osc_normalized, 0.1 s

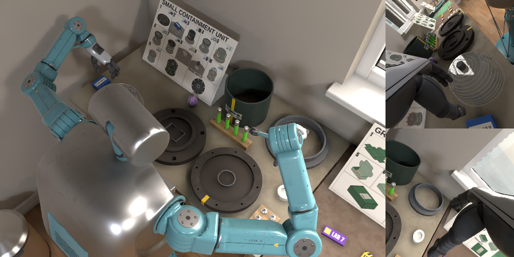R 498 -301 1061, 0 0 -100, 100 0 0, 96, tips 15 -12 123, 21 106 124, 4 106 125. L 436 510 862, 0 -1 -100, -29 96 -1, 59, tips 15 -10 125, 21 -84 126, 4 -84 125. Base. Camera -149 -501 2050, 43 38 -82, 67 -74 0

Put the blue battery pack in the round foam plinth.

[0.000, 0.000, 0.000, 0.000, 0.000, 0.000, -1.00, 0.000, 0.000, 0.000, 0.000, 0.000, 0.000, 0.000, 0.000, 0.000, -0.008, 0.096, -0.081, 0.001, 0.001, -0.092, -0.22, 0.000, 0.000, 0.000, 0.000, 0.000, 0.000, 0.000, 0.000, 0.000, 0.000, 0.000, 0.000]
